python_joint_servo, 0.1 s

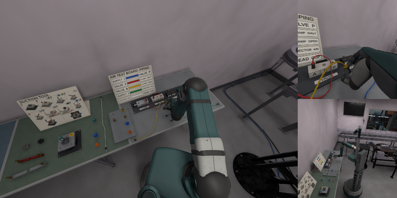R joints -18 69 110 -60 42, 591 208 966, 33 53 -78, 94 -25 23, 1, tips 18 36 106, 19 58 108, 7 46 62. Torso joints 876. Base. Head 18 55. Camera 9 195 1817, 55 18 -82, 31 -95 0
arm.servo_j([-0.315, 1.199, 1.927, -1.048, 0.724])
arm.gripper.move(0.001)
arm.move_thumb(0.018, 0.036, 0.106)
arm.move_index(0.019, 0.058, 0.108)
arm.move_middle(0.007, 0.046, 0.062)
torso.move(0.876)
base.move(0.000, 0.000, 0.000)
head.move(0.313, 0.958)

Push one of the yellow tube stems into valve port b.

arm.servo_j([-0.326, 1.260, 1.793, -1.012, 0.889])
arm.gripper.move(0.000)
arm.move_thumb(0.021, 0.057, 0.093)
arm.move_index(0.023, 0.038, 0.093)
